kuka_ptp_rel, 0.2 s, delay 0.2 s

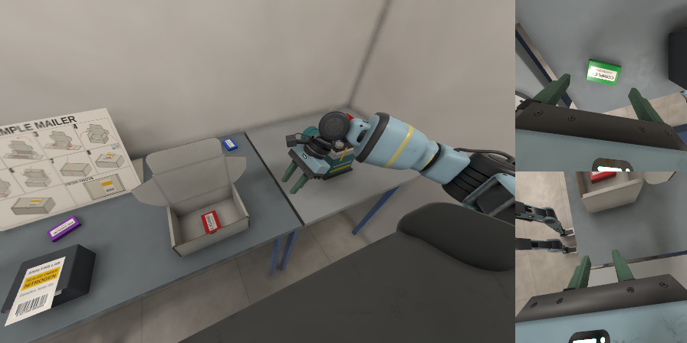R joints 77 61 -54 109 96 -79 128, 461 -257 908, -1 47 -88, 100 3 1, 40. L joints 108 68 -97 62 -85 76 -40, 505 612 861, 1 -1 -100, -55 -83 0, 107. Torso joints 426. Base. Camera 177 -31 1335, 63 -26 -73, -39 -92 0

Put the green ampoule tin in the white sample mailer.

R: PTP_REL {A1 0.05, A2 0.01, A3 0.03, A4 0.06, A5 0.01, A6 -0.03, A7 0.06}
L: PTP_REL {A1 -2.50, A2 -1.03, A3 -1.43, A4 -0.84, A5 1.11, A6 -3.70, A7 -0.03}
